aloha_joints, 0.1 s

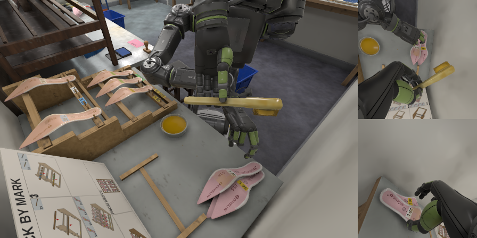R joints 71 12 -78 94 16 -61 45, 578 100 895, 52 4 -86, 67 61 43, 62, tips 15 8 124, 24 85 125, 6 85 125, -10 40 66, -22 39 60. L joints 119 -11 -98 35 -94 93 47, 652 6 1157, 92 19 -35, 38 -11 92, 4, tips 14 -41 122, 22 -58 126, 4 -61 125, -13 -59 122, -28 -65 110. Torso joints 329. Base. Camera 924 -16 1387, -65 -16 -75, -23 97 -1
[2.075, -0.196, -1.702, 0.605, -1.645, 1.624, 0.824, 0.04, 0.014, -0.041, 0.122, 0.022, -0.058, 0.126, 0.004, -0.061, 0.125, -0.013, -0.059, 0.122, -0.028, -0.065, 0.110, 1.233, 0.205, -1.366, 1.638, 0.283, -1.070, 0.787, 0.65, 0.015, 0.008, 0.124, 0.024, 0.085, 0.125, 0.006, 0.085, 0.125, -0.010, 0.040, 0.066, -0.022, 0.039, 0.060, 0.329, 0.000, 0.000, 0.000]

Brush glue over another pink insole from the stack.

[2.076, -0.194, -1.702, 0.610, -1.646, 1.623, 0.826, 0.00, 0.019, -0.060, 0.114, 0.020, -0.044, 0.120, 0.004, -0.061, 0.125, -0.013, -0.056, 0.121, -0.028, -0.065, 0.109, 1.223, 0.155, -1.398, 1.552, 0.241, -1.023, 0.810, 0.65, 0.015, 0.008, 0.124, 0.024, 0.085, 0.125, 0.007, 0.085, 0.125, -0.010, 0.040, 0.066, -0.022, 0.039, 0.060, 0.329, 0.000, 0.000, 0.000]
